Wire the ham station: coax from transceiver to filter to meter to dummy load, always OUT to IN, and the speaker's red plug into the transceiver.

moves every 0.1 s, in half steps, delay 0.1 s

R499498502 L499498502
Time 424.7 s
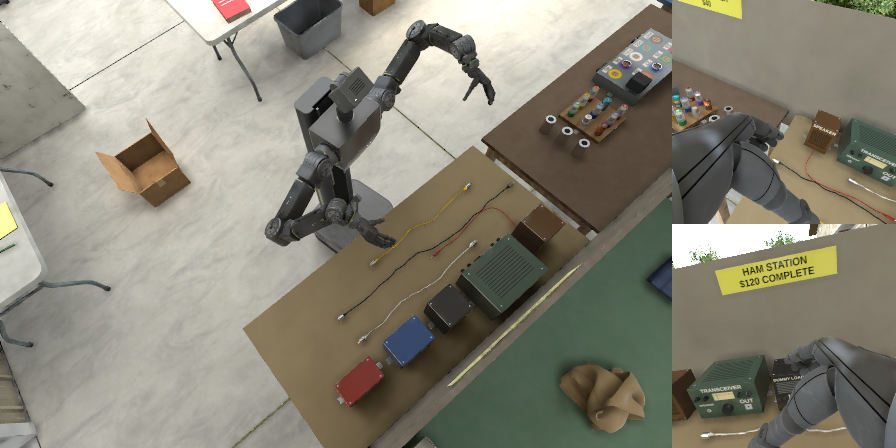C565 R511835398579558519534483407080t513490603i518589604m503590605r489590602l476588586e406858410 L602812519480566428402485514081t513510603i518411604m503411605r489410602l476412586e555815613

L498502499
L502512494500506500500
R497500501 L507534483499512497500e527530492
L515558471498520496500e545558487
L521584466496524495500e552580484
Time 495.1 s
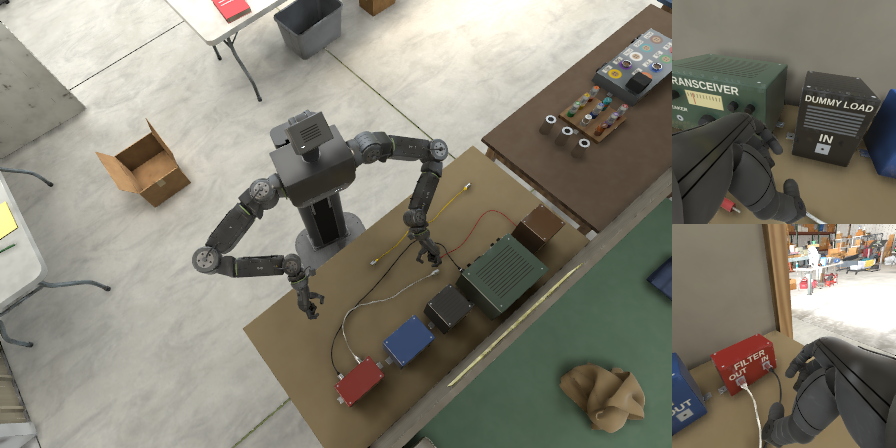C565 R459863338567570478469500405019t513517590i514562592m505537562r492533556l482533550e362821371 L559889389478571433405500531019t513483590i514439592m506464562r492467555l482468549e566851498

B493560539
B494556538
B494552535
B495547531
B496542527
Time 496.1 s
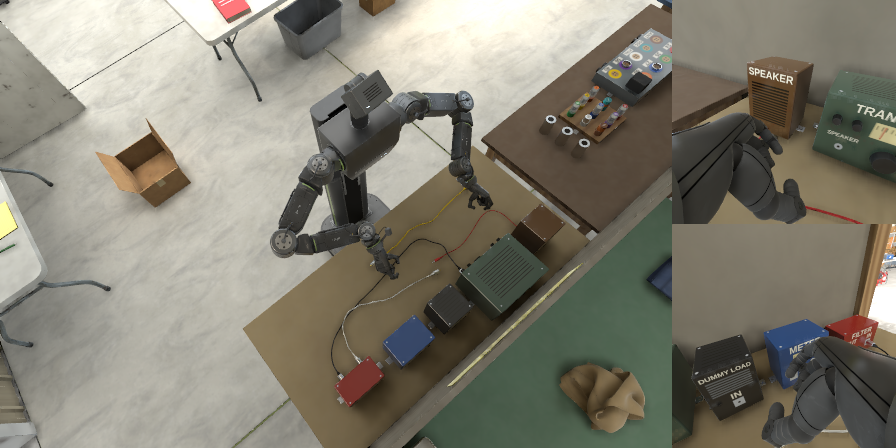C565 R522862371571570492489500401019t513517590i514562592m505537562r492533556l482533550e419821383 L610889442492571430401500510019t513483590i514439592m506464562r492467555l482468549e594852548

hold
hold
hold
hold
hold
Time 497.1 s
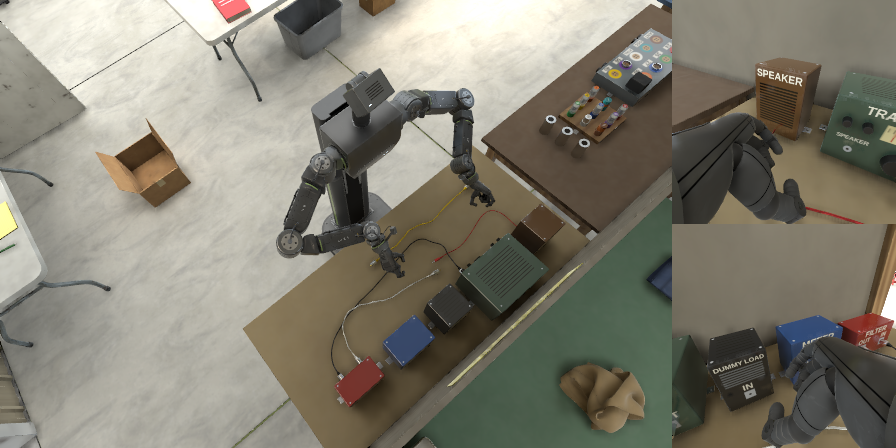C565 R527867373570571497496500400019t513517590i514562592m505537562r492533556l482533550e424823383 L611889444493571430400500510019t513483590i514439592m506464562r492467555l482468549e595852552

R575578517499464509500
R580584518499460509500e575528485
R581586519499460509500e581526487
R580584518497462508500e583526491
R571582517497466508500
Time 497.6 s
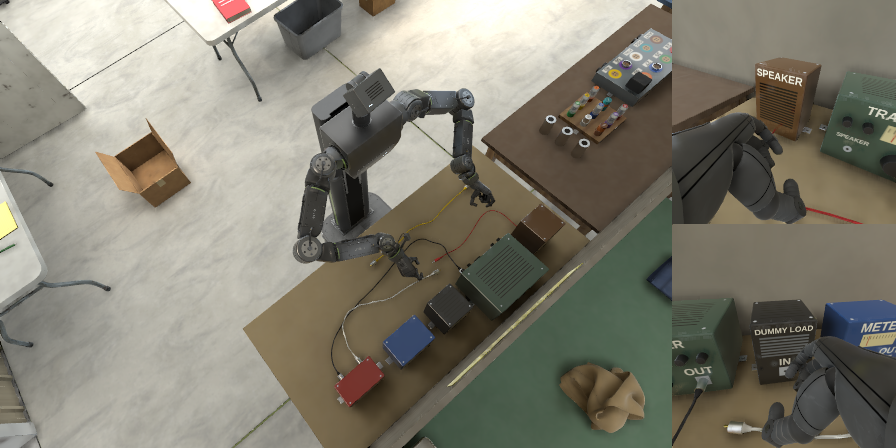C565 R546887377562577517527500404019t513517590i514562592m505537562r492533556l482533550e443830379 L611889444493571430400500510019t513483590i514439592m506464562r492467555l482468549e595851552

R560578514498470506500
R541572511499478504500
R526566508
R511554505499494502500
R501542503
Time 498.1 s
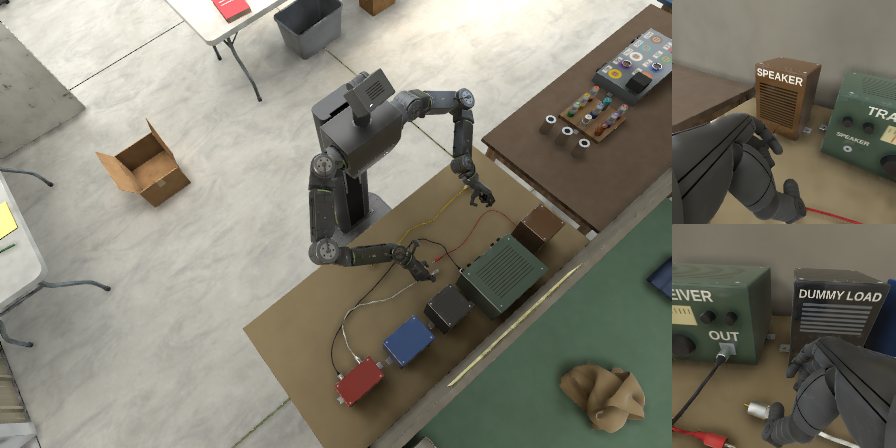C565 R556903380556579526541500409019t513517590i514562592m505537562r492533556l482533550e453838380 L611889444493571430400500510019t513483590i514439592m506464562r492467555l482468549e595851552

R497526501
hold
hold
hold
R508508506t501503500i500497500e516504501
R519520511t500504499i500496499e525512505
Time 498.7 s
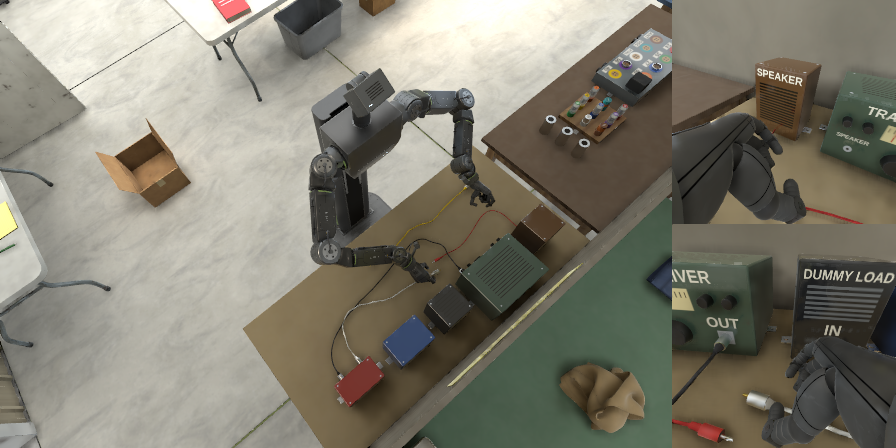C565 R556907380556579526542500409019t513517590i514562592m505537562r492533556l482533550e454840381 L611889444493571430400500510019t513483590i514439592m506464562r492467555l482468549e595851552

R524530514t501512496i502488495m500500498r500500498l500500498e532520510
R523532513500498500500t500501500i500498500m500499500r500501500l501500500e531524511
R517530511t501508498i501492497m500500499r500501499l500500499e524524511
R513528509t500495502i499505503m500500501r500500501l500500501e519522511
R508522506e515518510
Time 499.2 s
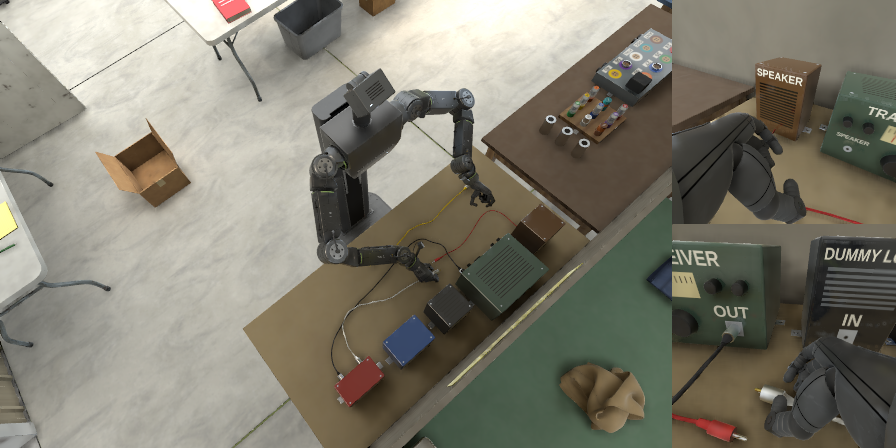C565 R561913382555579526543500410006t514526589i515553589m505537561r492534555l482533549e460845383 L611889444493571430400500510019t513483590i514439592m506464562r492467555l482468549e595852552

R505518503e512514508
Rt500498501e507508504
R499504502
hold
Rm500500501
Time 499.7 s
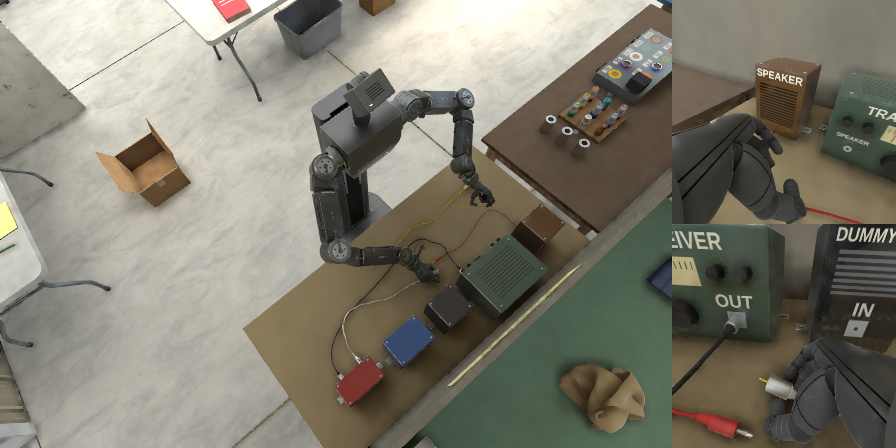C565 R562916382555579526543500410014t514521591i514558592m505537562r492534555l482533550e462847384 L611889444493571430400500510019t513483590i514439592m506464562r492467555l482468549e595851552

hold
Rt500503500i500497500
Rt500505500i500495500
Ri500495500
Ri501495500
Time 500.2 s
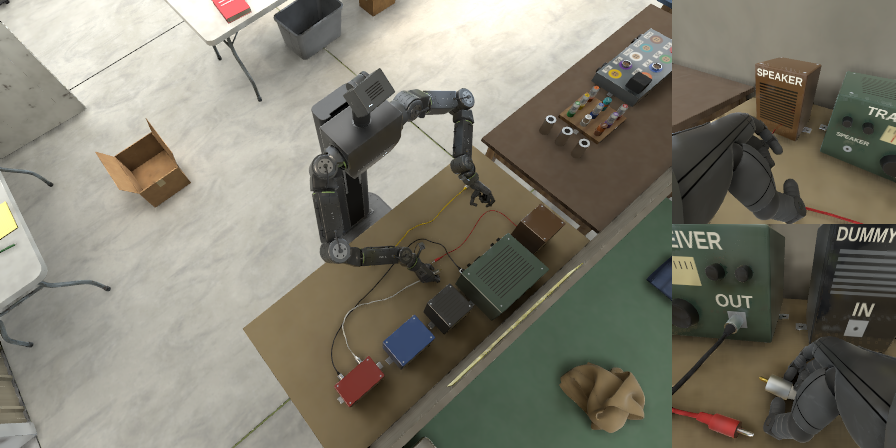C565 R562916382555579526543500410009t514524591i514555592m505537562r492534555l482533550e462847384 L611889444493571430400500510019t513483590i514439592m506464562r492467555l482468549e595851552

Ri501494500
Rt500499499i500499499
Rt501506496i502491495m500500499r500500499l500500499
Rt502516492i503484490m500500497r500500497l500500498
Rt503521488i504480486l501500498
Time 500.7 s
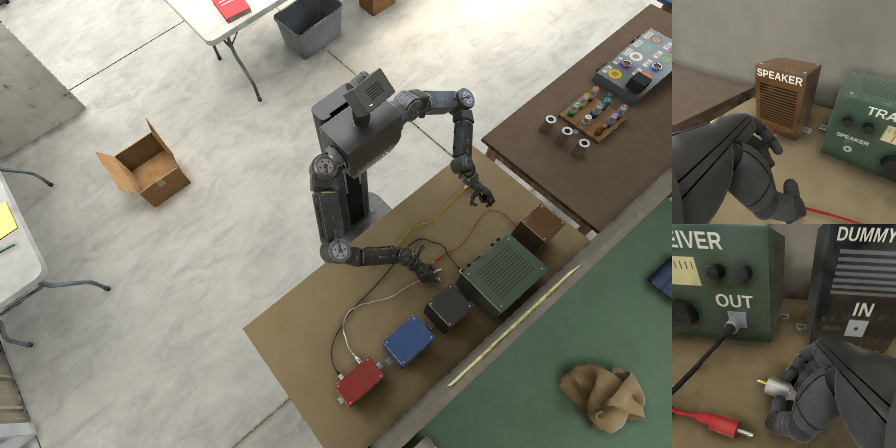C565 R562917382555579526543500410007t514525590i515552591m505537562r492534555l482533550e462847384 L611889444493571430400500510019t513483590i514439592m506464562r492467555l482468549e595851552

Ri504481488m500500497l501500498
Rt502519490i503482489m500500497r500500498l501501498
Rt502514493i503486492r500500498
Rt501509496i502490495m500500497r500500498l500500498
Rr500500498l500500498
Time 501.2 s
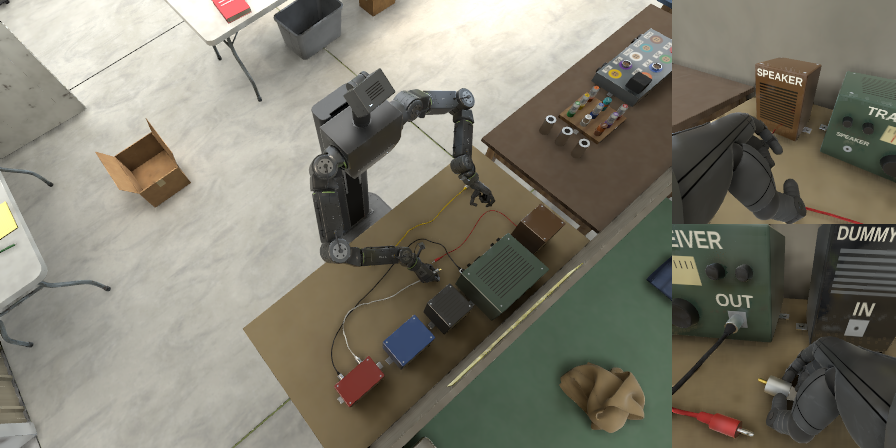C565 R562917383555579526543500410005t514526590i515551592m505537557r492534552l483534547e462847384 L611889444493571430400500510019t513483590i514439592m506464562r492467555l482468549e595851552

R497496501m500500498r500500498
R497486501501502498500m500500498r500500498l500500498
R494472498
R488460497504506501500
R480450491506512502500m500501499r500501499l500501499e485462483
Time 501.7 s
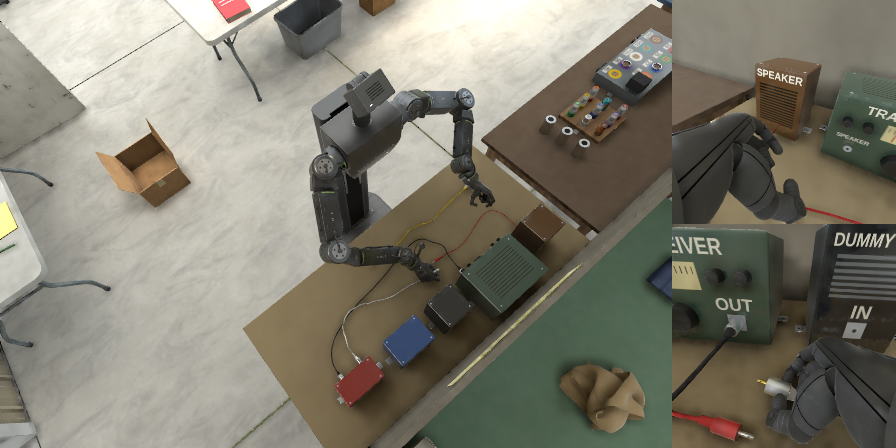C565 R561914382556579526542500409005t514526590i515551592m505537554r492533549l482533544e460845383 L611889444493571430400500510019t513483590i514439592m506464562r492467555l482468549e595851552

R470450487509518504500
R462452481511522505500
R455460477514526507500t501511495i502488494r499501499
R450464474517530507500t502514493i503486492l500501500
R444470469520534509500t502516492i503485491
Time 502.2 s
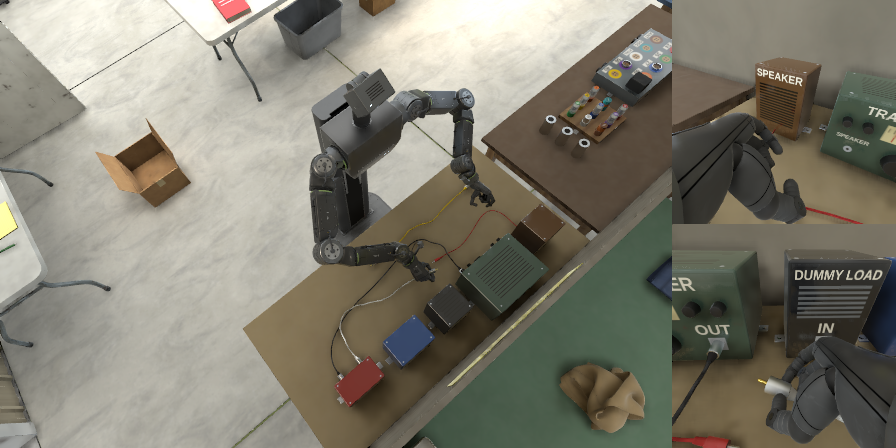C565 R554904378557579524526510404005t514526590i515550592m505538553r492535547l482535543e453837380 L611889444493571430400500510019t513483590i514439592m506464562r492467555l482468549e595852552

R440474467520538509500t502518490i504483489r500501500e466472494
R439478466522540507500t502519489i504481487e467472495
R439482466522540507500t502520488
R439484461523538506500t503520488
R439488461523538506500
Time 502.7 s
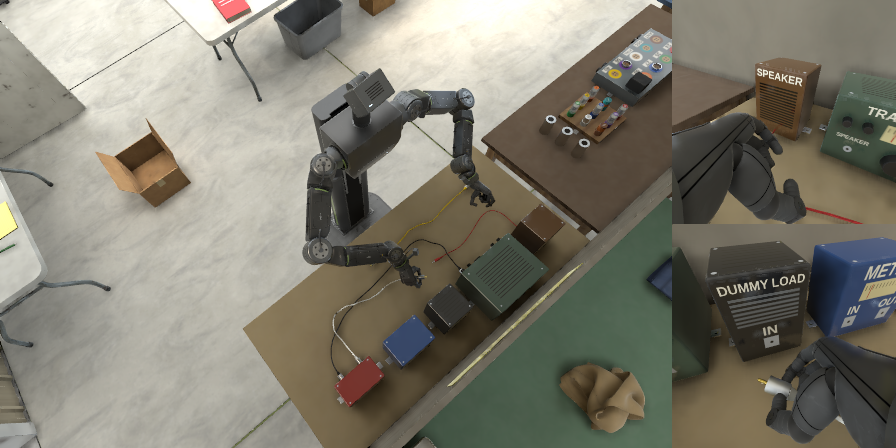C565 R541898370559578519496527404005t514526590i515550592m505538553r492536547l482535543e445831379 L611889444493571430400500510019t513483590i514439592m506464562r492467555l482468549e595851552

R439492459522538503500t503518490i504482488r500501499
R440494457523540501500t501514493i502486491m500500499l500500499
R439498454522540500500t501509496i502490495
R442500454523538498500t500509496e471488504
R443506452524538497500e473488504
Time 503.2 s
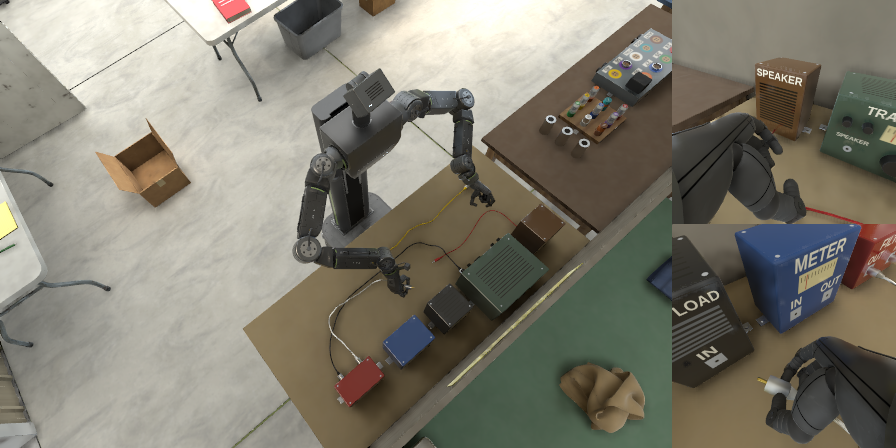C565 R529897361563576515471541414005t515526590i517551592m505538552r492536547l481535542e437830380 L611889444493571430400500510019t513483590i514439592m506464562r492467555l482468549e595851552

R445508449522538496500
R453514444522538496500
R461518440519536496500
R475526440518534495500t502511495i501489494m500500501
R490532440515530496500t502513494i501487493
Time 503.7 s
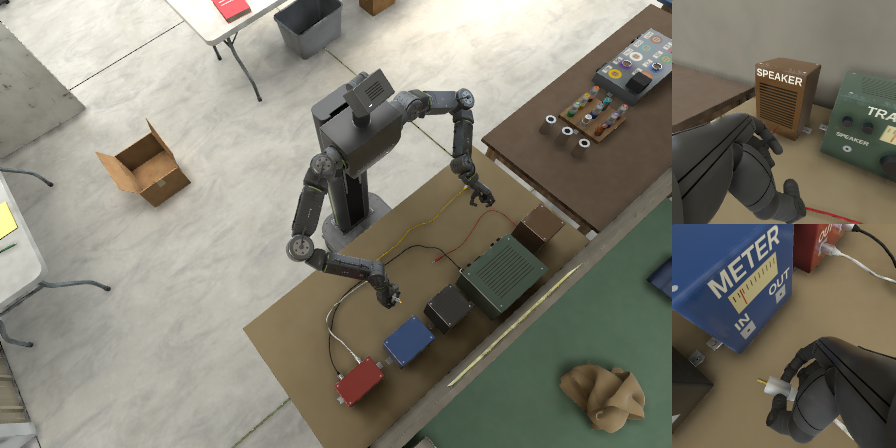C565 R517900348569572508448558437006t514526590i516550592m505538552r492537546l481535542e433829381 L611889443493571430400500510019t513483590i514439592m506464562r492467555l482468549e595852552

R504534445512524496500t502515492i502486491
R512534450509518497500t502517491i501484489
R516528462504512498500t504519489i500482488
R515520474501508498500t504521488i502481487
R509510487
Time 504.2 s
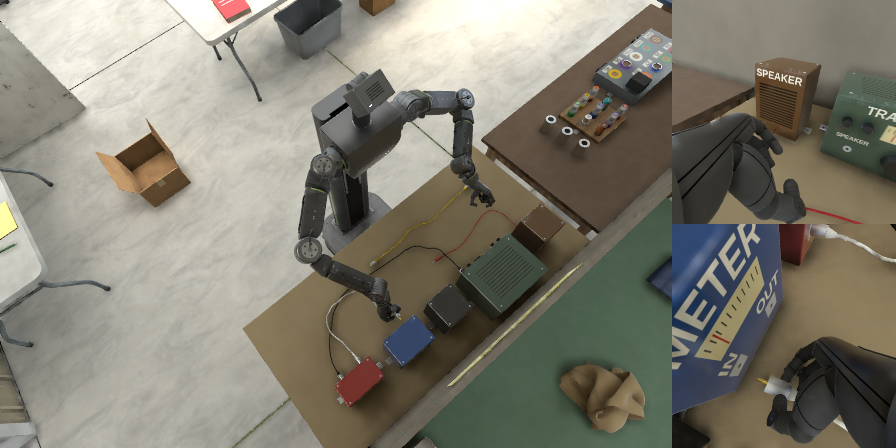C565 R519907336572569503441564450005t514526590i516550592m505538553r492537546l481535542e440833380 L611889443493571430400500510019t513483590i514439592m506464562r492467555l482468549e595852552

Rt503519489i504483488
R500500500500500500500t502514493i503486492m500500499
Rt501509496i501491495
Ri502491495
hold
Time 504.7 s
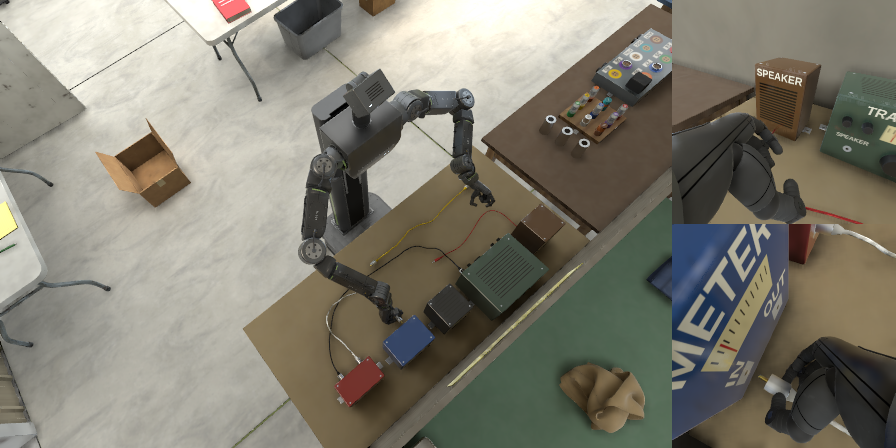C565 R520909334572569502441564451005t516526590i515550592m505538552r492537546l481535542e442834380 L611889444493571430400500510019t513483590i514439592m506464562r492467555l482468549e595852552

R501500498502494501500
R502500497505490503500
R504502493507486504500
R506500494507486504500
R507500493504490505500
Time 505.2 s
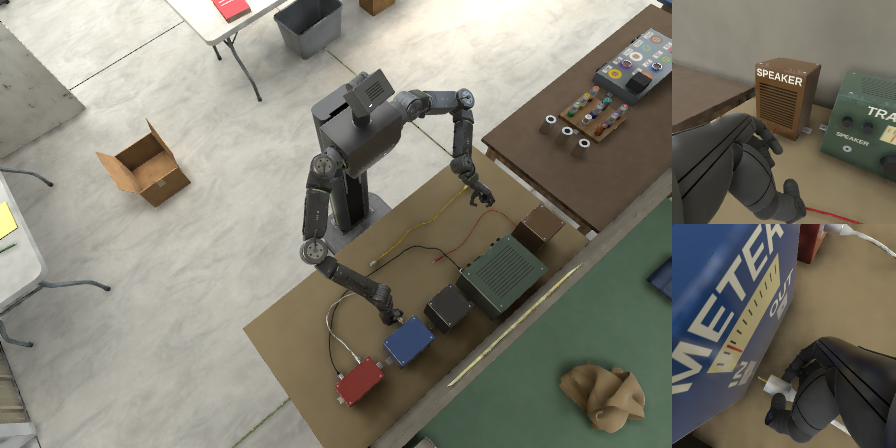C565 R521909334571570509442564450005t515526590i515550592m505538552r492537546l481535542e445835380 L611889443493571430400500510019t513483590i514439592m506464562r492467555l482468549e595852552

R507498493e523496498
R507498493500498500500
R507498493
R506498492
R504498493
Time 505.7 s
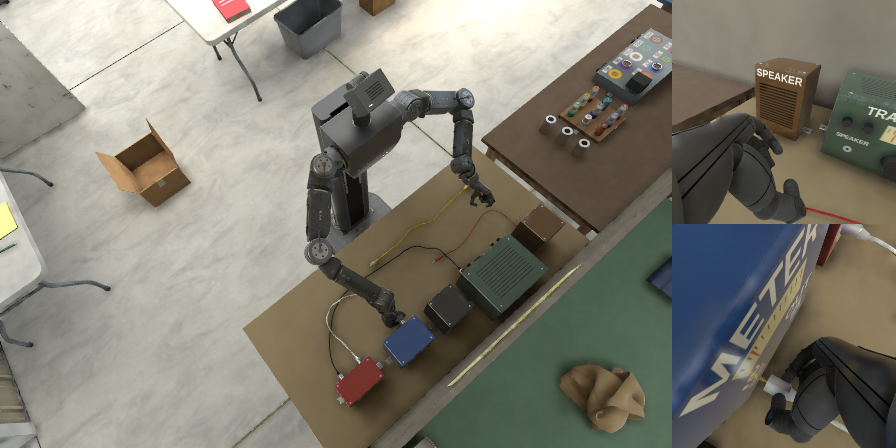C565 R522909332569571512443564449005t515526590i515550592m505538552r492537546l481535542e448834380 L611889443493571430400500510019t513483590i514439592m506464562r492467555l482468549e595851552

hold
Rt502511495i502488494m500500501
Rt502513493i502486492
Rt502516492i503485490
Rt503517491i503483489
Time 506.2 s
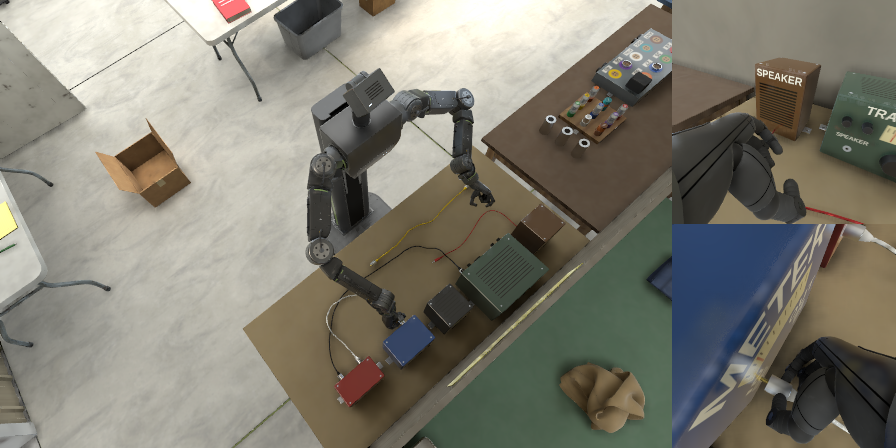C565 R523909331569571512443564449005t515526590i516551592m505538552r492537546l481535542e449835380 L611889444493571430400500510019t513483590i514439592m506464562r492467555l482468549e595851552

Rt503519489i502481487
R504496498502506504500t504524485i505477483l500500501
R507496493509514508500t504525484i506477482
R511496488512518511500t504526483i506476481
R513496487512516508500i506476480
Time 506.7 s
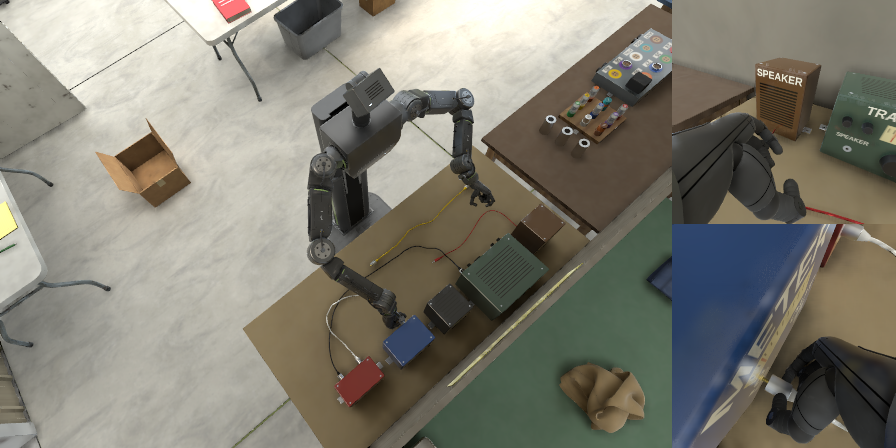C565 R524909331568573511439564453005t514526590i515550592m505538553r492537547l481535543e453835380 L611889444493571430400500510019t513483590i514439592m506464562r492467555l482468549e595851552

R513496487507512504500
R513498485505508503500
R512498486
R511498488502504501500
R509498490
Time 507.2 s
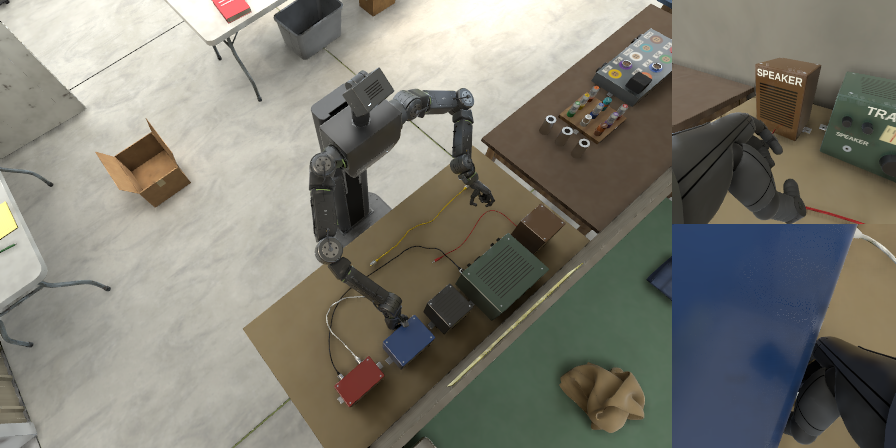C565 R525909329566575510433564461004t511527590i515551592m505538553r492537547l481535543e459835380 L611889444493571429400500510019t513483590i514439592m506464562r492467555l482468549e595852552

hold
R506498492498498499500
R502500497495492497500
R498500499492488494500
R496500502493488493500
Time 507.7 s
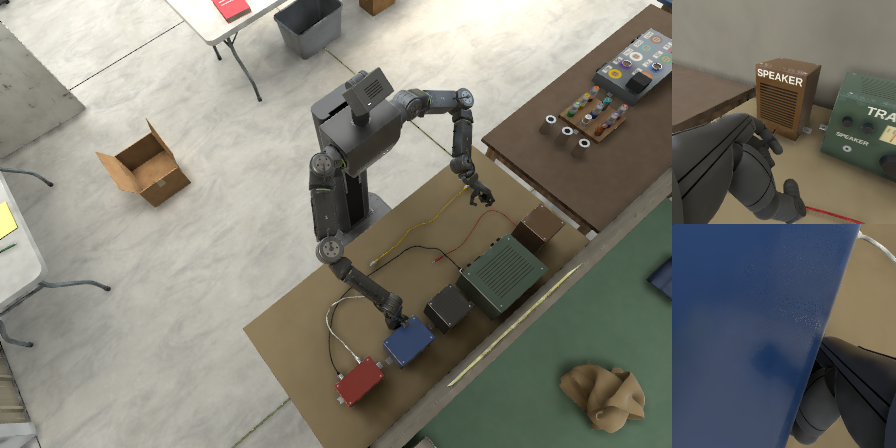C565 R525909329566574510434564460004t510528589i515551592m505538553r492537547l481535543e458835380 L611889444493571429400500510019t513483590i514439592m506464562r492467555l482468549e595852552

R495500504494490494500
hold
hold
hold
Rt504520488i504480486
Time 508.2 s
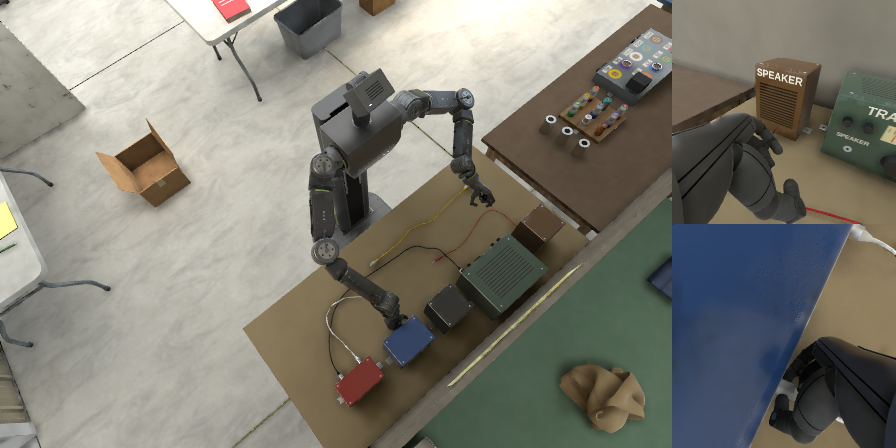C565 R525909329568572511439564454004t512527590i515551592m505538553r492537547l481535543e454835380 L611889444493571430400500510019t513483590i514439592m506464562r492467555l482468549e595851552

Rt501507497i501492497
Rt500499500i499500500
Rt500499500i500501500
Rt500498500i500502500
Rt500498499i500502499
Rt500495500i499506500m500500501r500499501l500500501
Rt500490501i499509499m500499505r500497503
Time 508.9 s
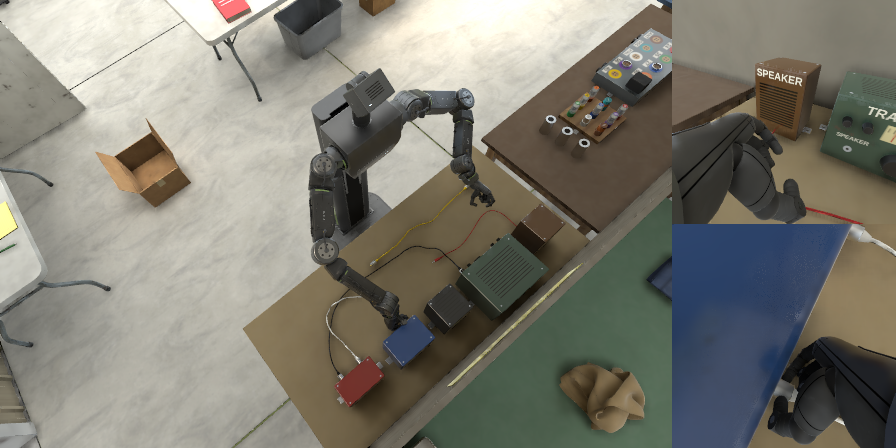C565 R525909329568572511439564454009t512524590i515554592m505538553r492537547l481535543e454835380 L611889443493571430400500510019t513483590i514439592m506464562r492467555l482468549e595851552

Rt501492501m500498506r500499504l501499503
Rt501496500m500499506r500498504l501498505
Rt501500500i500501500m500500505r500500505
Rl500500502
R498498503l500500501
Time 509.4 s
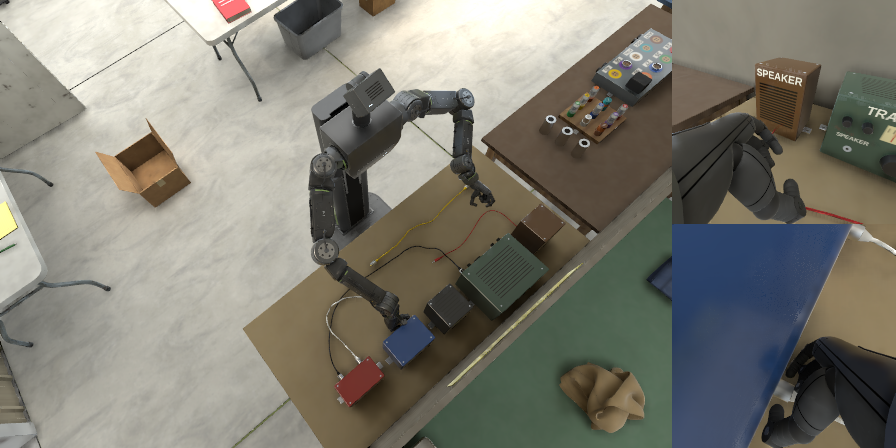C565 R525909329568572511439565454020t513516590i514562591m505536560r492534552l482534548e454835380 L611889444493571430400500510019t513483590i514439592m506464562r492467555l482468549e595851552

R494490508r500500502l500500501
R487482515m500500501
R480470525497498501500
R475464534l501499501
R473456544493494500500
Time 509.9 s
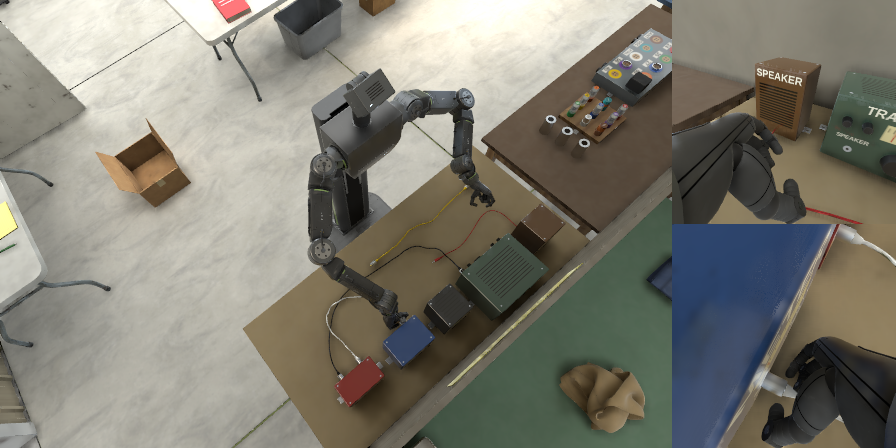C565 R523906331568572511439564453020t513516591i514562591m505536562r492534555l482534549e450833379 L611889443493571430400500510019t513483590i514439592m506464562r492467555l482468549e595851552

R475454551488490499500e438468502
R482458555482486498500e442470504
R491468557477482499500
R499476555472478498500
R505482554468474498500
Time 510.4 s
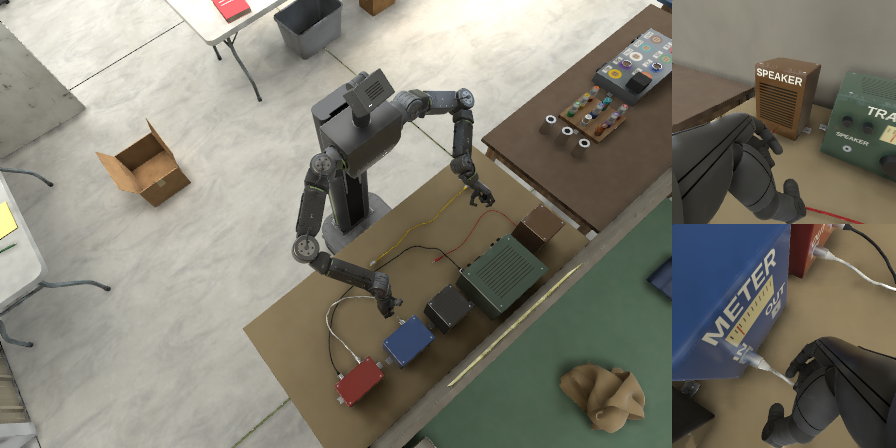C565 R519898342567573508443558442020t513517591i514562591m505536563r492534555l482533550e436827380 L611889444493571430400500510019t513483590i514439592m506464562r492467555l482468549e595851552

R507484553466474496500
R507486553466474496500
R507486553466474496500
R507488553466474496500
R509488552465474498500
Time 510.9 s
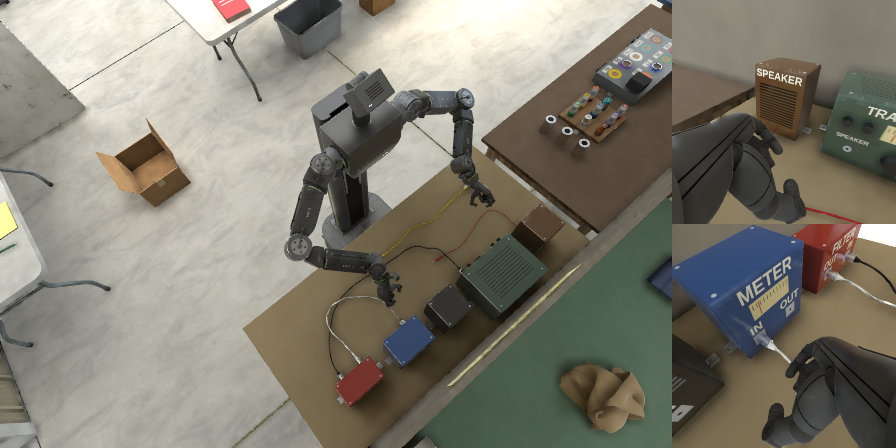C565 R520894355568574502460539417020t513517591i514562591m505536563r492534555l482533550e430828382 L611889443493571430400500510019t513483590i514439592m506464562r492467555l482468549e595851552

R509486552465474498500
R509486552466474496500
R509486552466474496500e496506502
R508488549468476498500
R507488543472478498500
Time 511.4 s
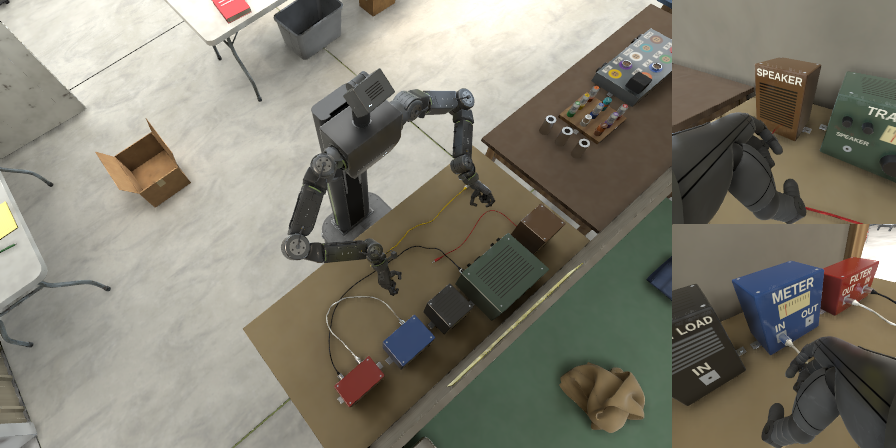C565 R522891366569572496479515403020t513517591i514562591m505536563r492534555l482533550e428830383 L611889443493571430400500510019t513483590i514439592m506464562r492467555l482468549e595852552

R504492537478482497500
R503494528482486498500
R502496518
R500498507496496499500
R499498502
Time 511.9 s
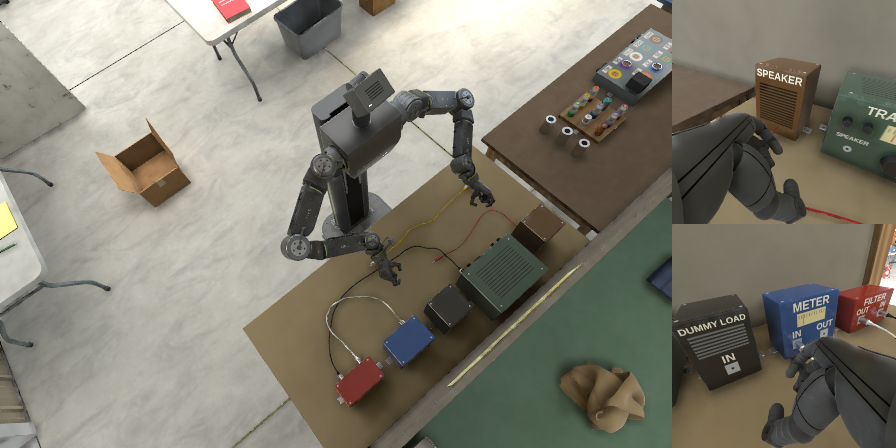C565 R524889372570571493490501401020t513517591i514562591m505536563r492534555l482533550e428831383 L611889444493571430400500510019t513483590i514439592m506464562r492467555l482468549e595852552

hold
hold
hold
B500496499
B500490497
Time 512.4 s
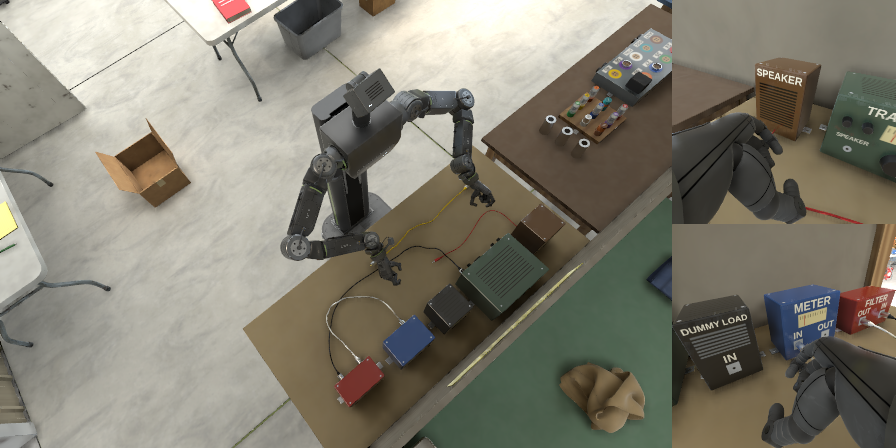C565 R524889372570571493490500400020t513517591i514562591m505536563r492534555l482533550e427831383 L611889443493571430400500510019t513483590i514439592m506464562r492467555l482468549e595852551

B500484495
B500477492
R494500498 B500470490
B501464489
B501459487
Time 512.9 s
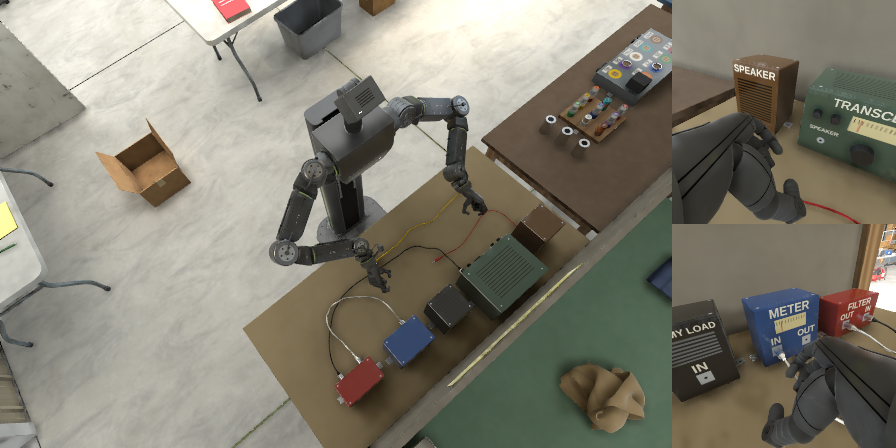C565 R509889362570571491487500401020t513517591i514562591m505536563r492534555l482533550e413831376 L598889430491571430401500513019t513483590i514439592m506464562r492467555l482468549e585852539

B500454485
B499449483
B500444482
B500441481
B500437480
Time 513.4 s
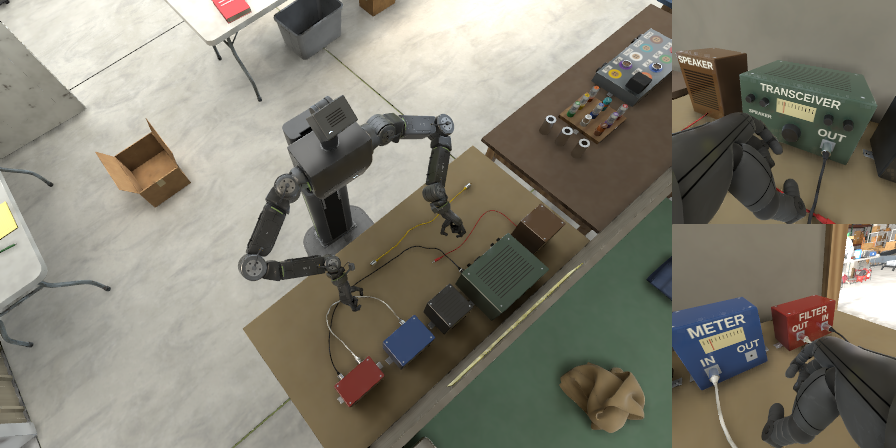C565 R481889345570571487481500402020t513517591i514562591m505536563r492534555l482533550e389831366 L574889408487571430402500518019t513483590i514439592m506464562r492467555l482468549e570852520

B500434479
B500433478
B499432478
B499430477
B500430477
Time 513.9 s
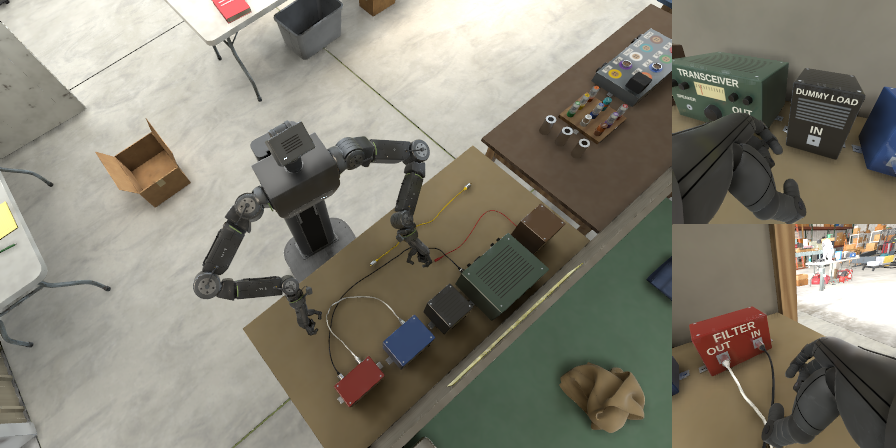C565 R439889323568571481473500404020t513517591i514562591m505536563r492534555l482533550e350831352 L537889378481571432404500526019t513483590i514439592m506464562r492467555l482468549e543852491

B500431478
B500432478
B500434479
B500436479
B500440480
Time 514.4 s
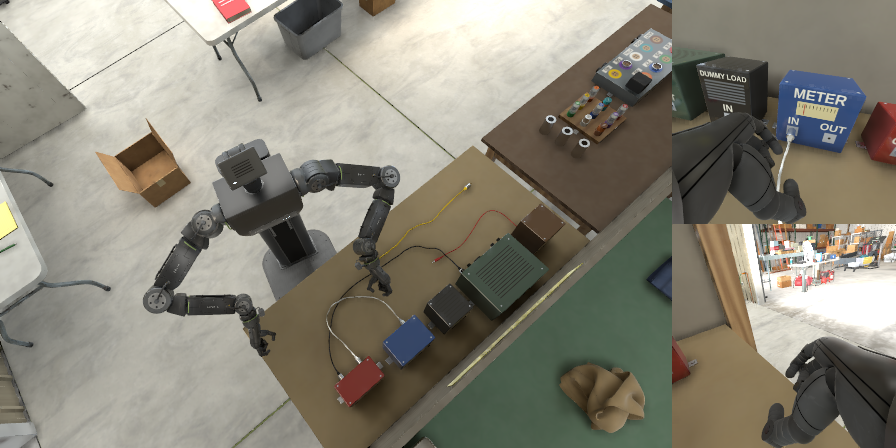C565 R394889304567571476465501406020t513517591i514562591m505536563r492534555l482533550e308831340 L496889351476571434406500535019t513483590i514439592m506464562r492467555l482468549e512852462

B500443482
B500448484
B500452485
B500458486
B500463488
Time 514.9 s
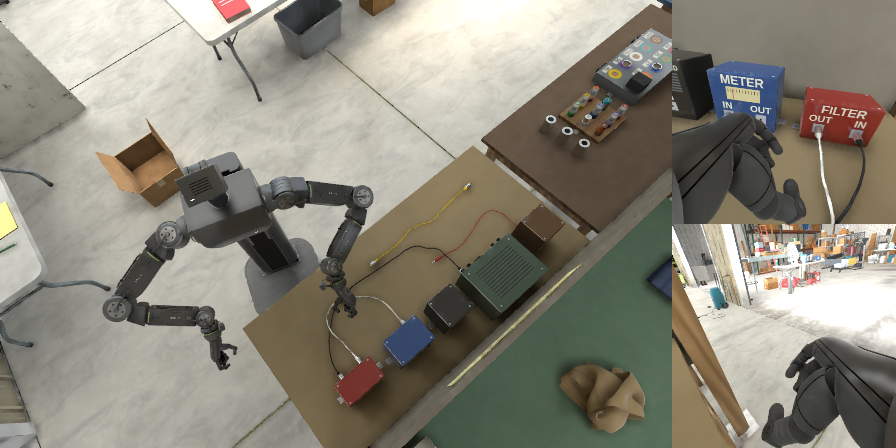C565 R355889291565571471459501409020t513517591i514562591m505536563r492534555l482533550e268831333 L461889331471571436409500541019t513483590i514439592m506464562r492467555l482468549e481852439

B500469490
B500475492
B500482494
B500489496
B500495498
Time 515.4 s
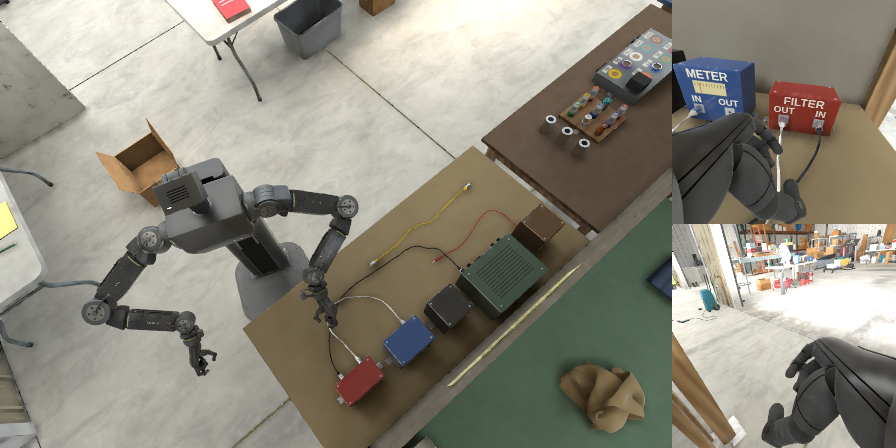C565 R340890287564570469456501410020t513517591i514562591m505536563r492534555l482533550e255831331 L447889324469571436410500544019t513483590i514439592m506464562r492467555l482468549e471852431

hold
hold
hold
hold
hold
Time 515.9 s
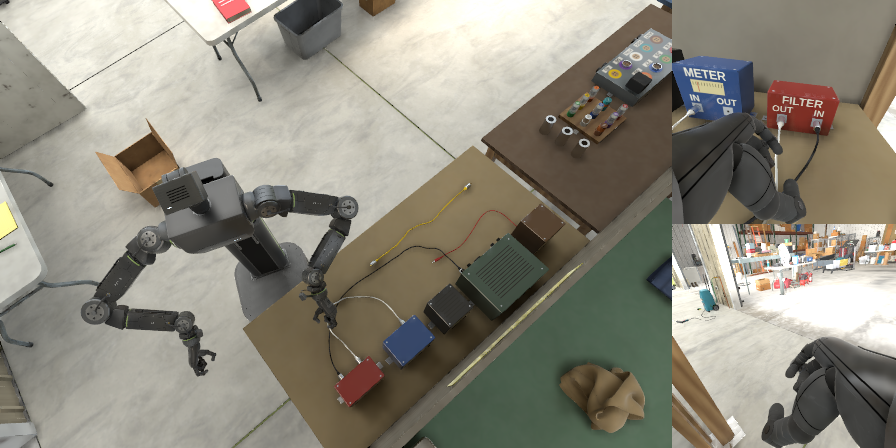C565 R340889287564571469456500410020t513517591i514562591m505536563r492534555l482533550e254831331 L447889324469571436410500544019t513483590i514439592m506464562r492467555l482468549e469852431

L520504506
L547512510501502498500
L575520517
L595524523501504498500
L609524532501506498500
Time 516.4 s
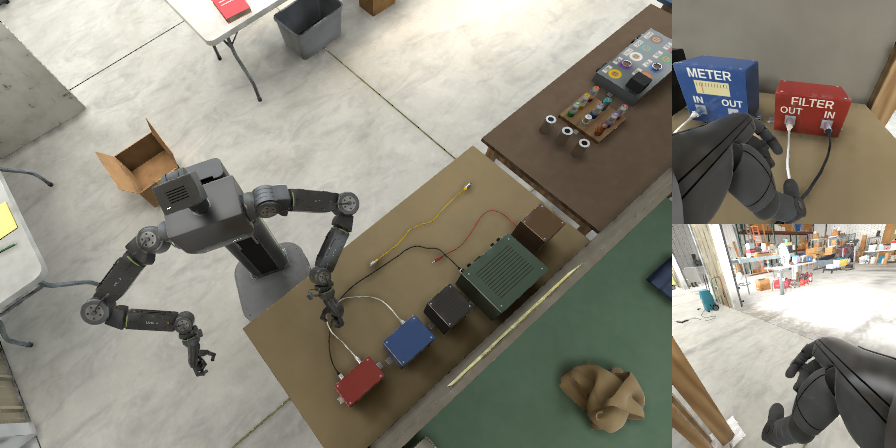C565 R340889287564571469456500410020t513517591i514562591m505536563r492534555l482533550e254831331 L456892325469571437411500545019t513483590i514439592m506464562r492467555l482468549e471848433

L614520538501508498500
L615516548501508498500
L609512559501508498500
L603506572502510497500
L592502579502510497500
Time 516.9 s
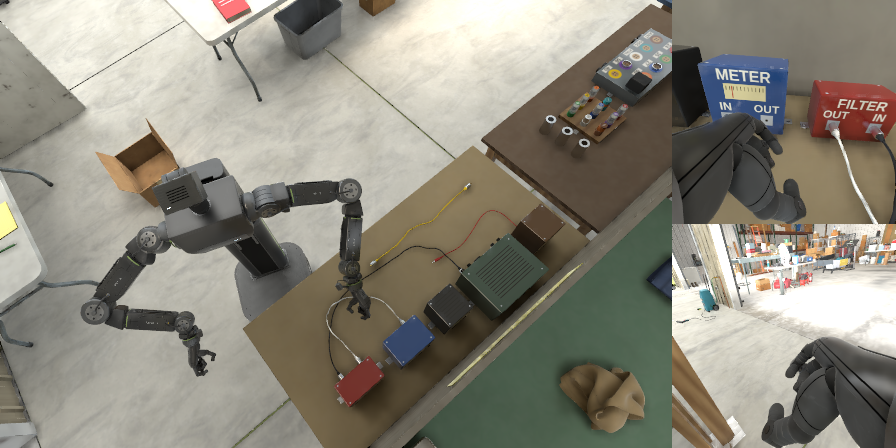C565 R340889287564571469456500410020t513517591i514562591m505536563r492534555l482533550e254831331 L483897337465572440414501551019t513483590i514439592m506464562r492467555l482468549e475830441

L564498565502510497500
L533500544
L513500528503504499500
L507502522502504501500
L509500523
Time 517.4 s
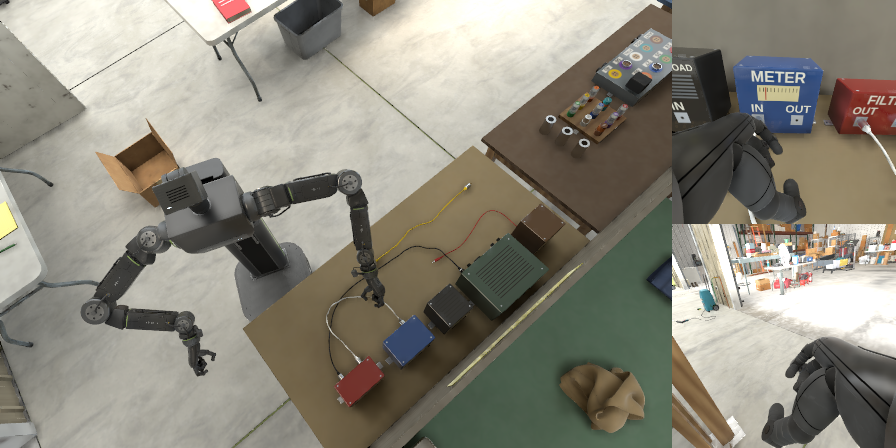C565 R340889287564571469456500410020t513517591i514562591m505536563r492534555l482533550e254831331 L492897346463573443417501555019t513483590i514439592m506464562r492467555l482468549e476823443

L512498525501502498500
L514498526501502498500
L512496525
L513496523500502500500
L512498525501504498500
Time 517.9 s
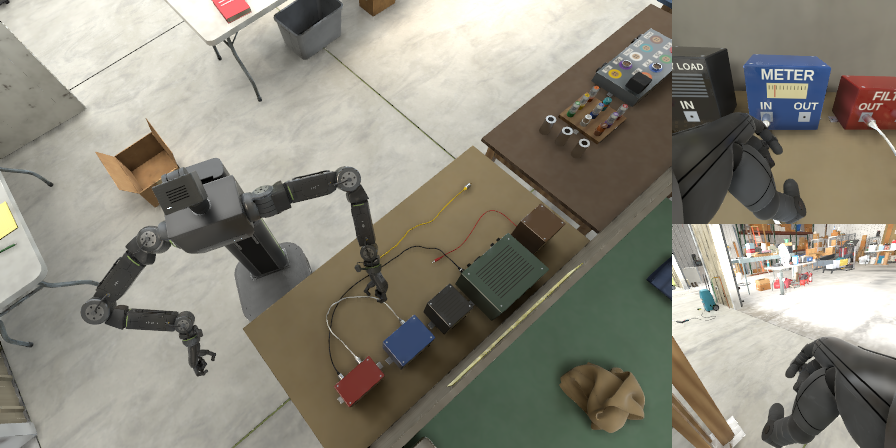C565 R340889287564571469456500410020t513517591i514562591m505536563r492534555l482533550e254831331 L496897352462574445418500557019t513483590i514439592m506464562r492467555l482468549e474823447

L521498548501508498500
L532498582502512497500
L537498610502516497500
L533498623505518496500
L520498627504520498500
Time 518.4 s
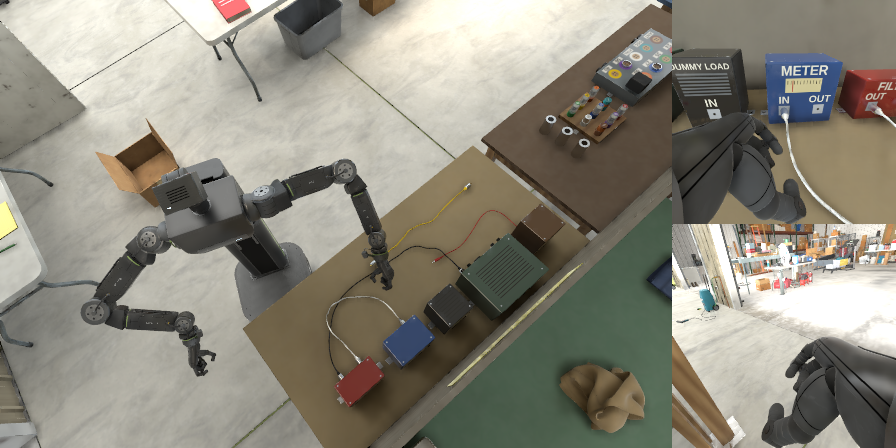C565 R340889287564571469456500410020t513517591i514562591m505536563r492534555l482533550e254831331 L502897367459575449423501564019t513483590i514439592m506464562r492467555l482468549e470826457

L510498625505520496500e443540570
L502504615505520496500e444548558
L495514603504518498500e445554545
L491526581503516499500e456554526
L490538558501512498500e466552511
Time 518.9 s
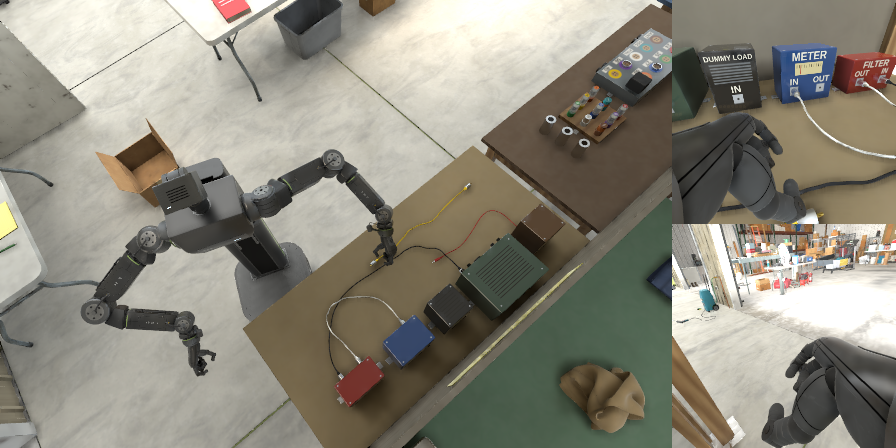C565 R340889287564571469456500410020t513517591i514562591m505536563r492534555l482533550e254831331 L504898393454578458433501574019t513483590i514439592m506464562r492467555l482468549e458835472

L489542534501508498500e478544500
L492540516
L494526506
hold
L497502501
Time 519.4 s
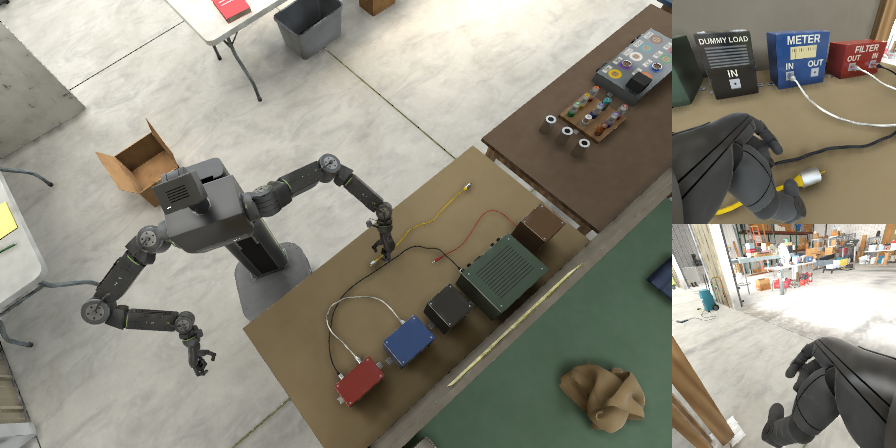C565 R340889287564571469456500410020t513517591i514562591m505536563r492534555l482533550e254831331 L502907399452579461437500577019t513483590i514439592m506464562r492467555l482468549e453844472

hold
hold
L490508493500502500500t501496500i500503500
L480520487t501493499i501507498m500500499
L476528482502502501500t500499500i500502500m499500500
L475532483503502499500t501496499i501505498
